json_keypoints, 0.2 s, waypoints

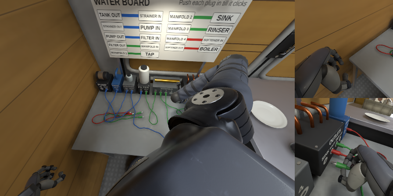R 217 -602 35, 18 -41 -89, -73 -66 16, 3, tips 18 34 106, 18 58 108, 6 45 63, -10 43 56, -22 42 51. L 368 242 152, 18 -46 -87, -93 -36 0, 14, tips 17 -27 106, 17 -67 108, 7 -43 75, -10 -40 66, -22 -39 59. Base. Head -43 54. Camera 103 -50 704, 43 -40 -81, -68 -73 0
{"right": {"points": [194.7, -552.7, 141.9, 225.1, -594.9, 33.1, 208.4, -609.9, 36.7], "thumb": [17.7, 33.9, 106.1], "index": [18.3, 58.4, 108.1], "middle": [6.4, 44.9, 62.7], "ring": [-10.0, 43.2, 55.9], "little": [-21.9, 42.0, 51.1]}, "left": {"points": [346.7, 297.7, 255.7, 352.8, 236.0, 151.6, 384.0, 248.2, 151.6], "thumb": [17.2, -26.6, 106.5], "index": [17.4, -67.0, 107.5], "middle": [6.7, -43.4, 74.7], "ring": [-9.9, -40.0, 66.2], "little": [-21.6, -38.8, 59.3]}, "base": [0.0, 0.0, 0.000], "head": [-0.753, 0.948]}

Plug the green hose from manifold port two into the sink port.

{"right": {"points": [197.4, -553.8, 141.8, 226.3, -597.2, 33.2, 211.4, -610.3, 36.3], "thumb": [18.2, 39.6, 103.2], "index": [19.4, 52.3, 105.0], "middle": [6.5, 44.6, 63.3], "ring": [-10.4, 42.6, 55.5], "little": [-21.5, 42.0, 51.1]}, "left": {"points": [346.8, 297.6, 255.7, 352.8, 235.8, 151.6, 384.3, 248.1, 151.6], "thumb": [17.2, -26.7, 106.5], "index": [17.2, -66.2, 107.5], "middle": [6.7, -43.4, 74.8], "ring": [-9.9, -40.4, 66.1], "little": [-21.2, -38.8, 58.9]}, "head": [-0.750, 0.948]}
